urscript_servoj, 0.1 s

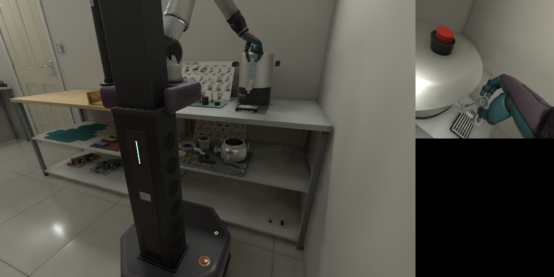R joints 24 27 13 85 -47 62 89, 560 -229 1051, 0 1 -100, 15 -99 -1, 24, tips 13 27 124, 24 67 125, 6 66 125, -9 40 59, -21 40 54. Torso joints 664. Base. Camera -598 -419 1044, 86 35 -37, 37 -93 -2
servoj([0.4233, 0.4762, 0.2352, 1.4898, -0.8139, 1.0737, 1.5549])
rq_move(190)
set_thumb([0.013, 0.027, 0.124])
set_index([0.024, 0.067, 0.125])
set_middle([0.006, 0.066, 0.125])
set_ring([-0.009, 0.040, 0.059])
set_little([-0.021, 0.040, 0.054])
set_torso([0.664])
set_base([0.000, 0.000, 0.0000])

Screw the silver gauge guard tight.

servoj([0.6130, 0.3789, 0.3435, 1.6413, -0.7489, 0.7051, 1.0558])
rq_move(199)
set_thumb([0.015, 0.029, 0.124])
set_index([0.024, 0.065, 0.125])
set_middle([0.006, 0.065, 0.125])
set_ring([-0.010, 0.040, 0.066])
set_little([-0.021, 0.039, 0.059])
set_base([0.000, 0.000, 0.0002])
